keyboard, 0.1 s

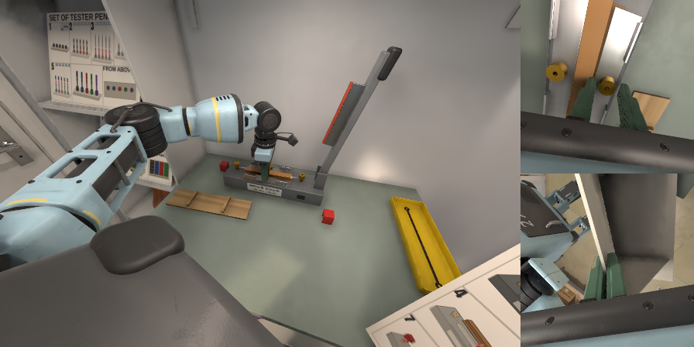R 398 204 -73, -47 87 -16, 82 50 28, 3. L 19 395 483, 2 100 0, -21 1 -98, 29. Base. Head 37 39. Camera 484, 0 63 78, 100 0 0

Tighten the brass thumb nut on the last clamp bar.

R> x2
